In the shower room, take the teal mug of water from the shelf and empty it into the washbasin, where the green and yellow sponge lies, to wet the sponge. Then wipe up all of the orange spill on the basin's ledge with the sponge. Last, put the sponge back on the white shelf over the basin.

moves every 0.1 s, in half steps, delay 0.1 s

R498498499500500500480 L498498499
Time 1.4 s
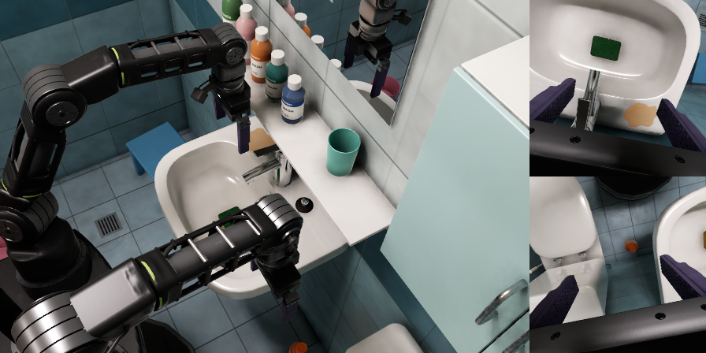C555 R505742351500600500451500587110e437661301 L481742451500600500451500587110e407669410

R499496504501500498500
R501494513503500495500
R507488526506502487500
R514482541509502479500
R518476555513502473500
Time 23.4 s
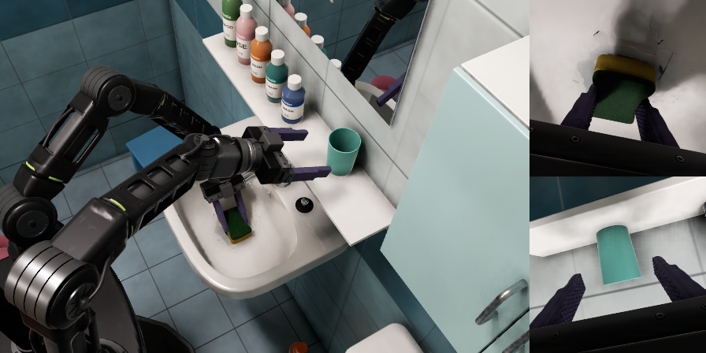C555 R527713414583542537459500591092e431661318 L481826436527583451588500548048e417702447

R498502484 L498482499
R499506473498500506500 L497464501
R499512461497500508500 L493448500500498500500
R499516451496500509500 L487432506500496500500
R499516447495500511500 L479422510500494500500
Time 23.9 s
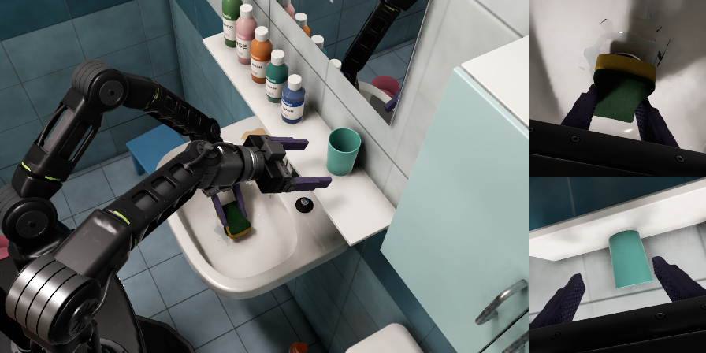C555 R527716407580548536459500591092e433660310 L480815437528583452587500550048e412694444

R501518445494500513500 L471414514500490500500e456440476
R499520444494500513500 L466412515500488500500
R498518446494500513500 L466412518497488501500
R498518446494500513500 L468416519497488501500
R501518445494500513500 L476432525500484500500
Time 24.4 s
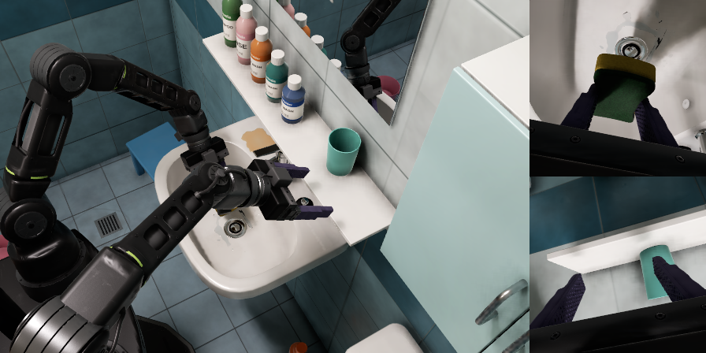C555 R527721392574559534458500591092e439661296 L471792442534583455580500559048e397678437

R501518445494502513500 L486448529500478500500
R499518447494502513500 L496466535498474499500
R497518447495500511500 L507482543498470499500
R499518444495500511500 L514492548498466499500
R501516445494500513500 L515496546500466500500
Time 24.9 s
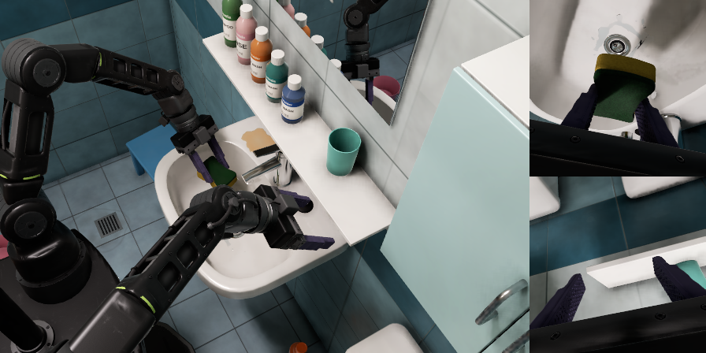C555 R528727376566569530459500591092e442665283 L472783454546582466559500581048e390674435

R498518446494500513500e515518460 L515498546501464498500
R498518446494500513500e516522458 L517498547499464497500
R498516446496502514500 L515498549499464497500
R499516447494502513500 L515498549501464498500
R499516447495500511500 L514498548501464498500
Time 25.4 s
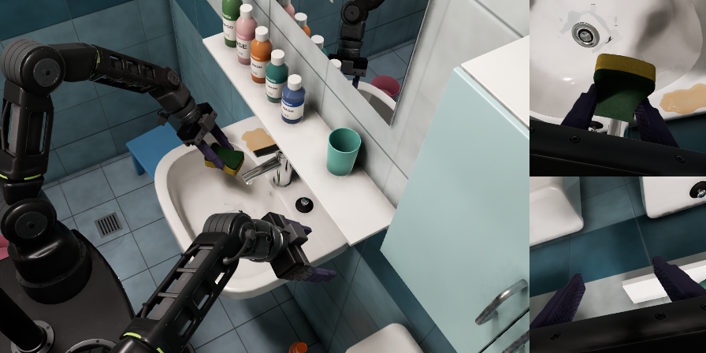C555 R527731363558577526459500591092e446671272 L476783467555581482532500595048e390675435

R499516447495500511500 L514498548500466500500
R497516450495500511500 L514496548500466500500
R498514460494500508500 L514496548501464498500
R498508470496502507500 L513498549499464497500
R498504482 L513498549499464497500
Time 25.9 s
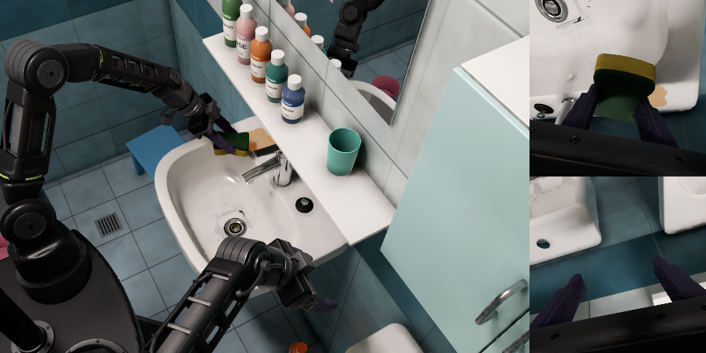C555 R527735351551583523459500591092e446675265 L480783480559581501499500600048e392675435

R498502492499500502500 L517500550501464498500
L524502547501464498500
R498498499 L530506549501466498500
L537512549501466498500
L539512543501468498500
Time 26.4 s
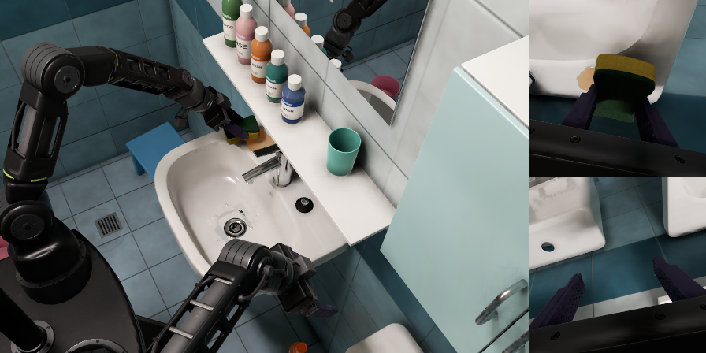C555 R527736350550584522459500591092e446675264 L488785494556580520465501594048e402678434

L534512535503474499500
L527508525503482499500
L516502516501488498500
L506498506
hold
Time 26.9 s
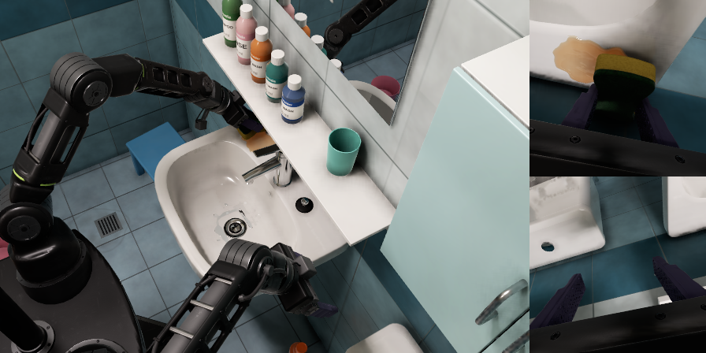C555 R527736350550584522459500591092e446675264 L494787501553580529451500587048e411682432

hold
hold
L497500501
R497498501
L497498501
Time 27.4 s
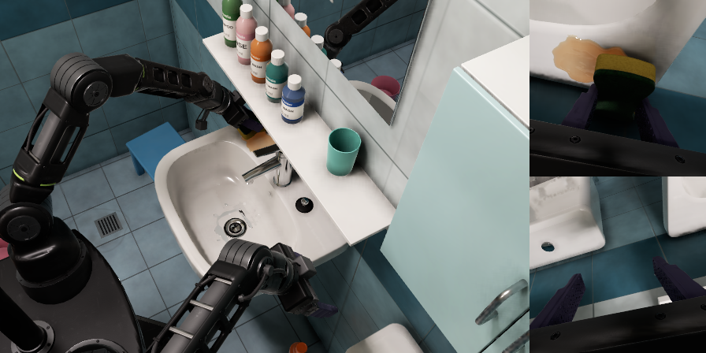C555 R527736350550584522459500591092e446675264 L494788501553580529451500587048e411682433

hold
hold
hold
L498504499
L498512499
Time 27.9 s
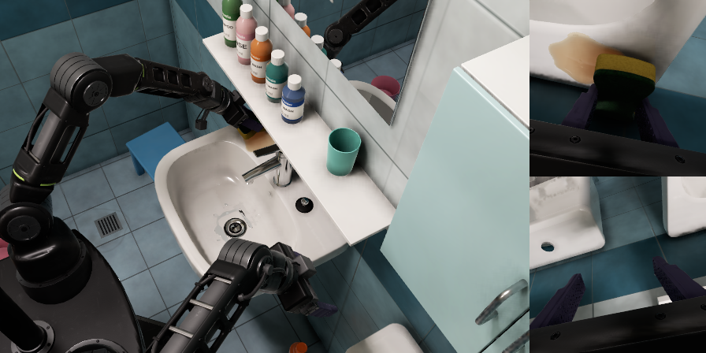C555 R527736350550584522459500591092e446675265 L494788501553580529451500587048e411682433

L500520500
L502522497
L507514486
L513508470
L523506455
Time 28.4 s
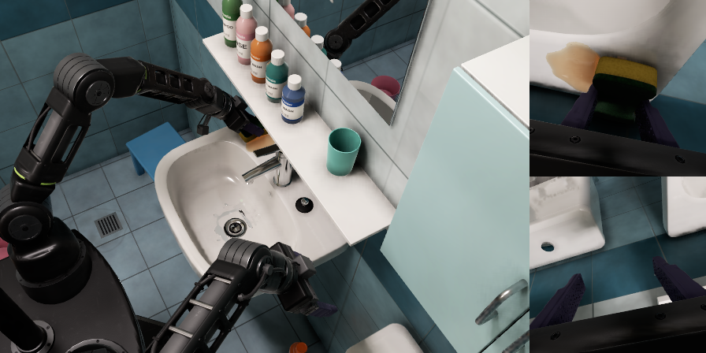C555 R527736350550584522459500591092e446675265 L496792498553579530451500587048e412684434

L528504444499500502500
L530504441
L527504441
L521504444
L512504453
